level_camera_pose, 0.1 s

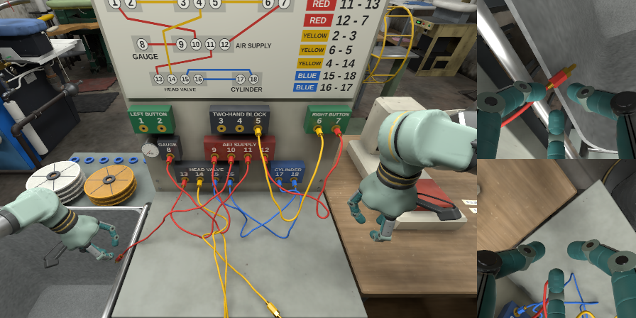R 291 435 293, 13 99 4, -93 14 -33, 28, tips 0 -22 147, 19 11 147, -19 11 147. L -392 666 357, 35 94 3, -93 35 -9, 26, tips 0 21 146, 18 -11 146, -18 -11 146. Base. Head 0 40. Camera 1534, 0 65 76, 100 0 0
R573609323513599504407514467028t500500500i500500500m500500500 L402667339535594503407535491026t500500500i500500500m500500500 B500500500 E500500

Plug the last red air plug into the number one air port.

Rm500501500 L401669339532595503406533491023t500498499i498501499m502502499
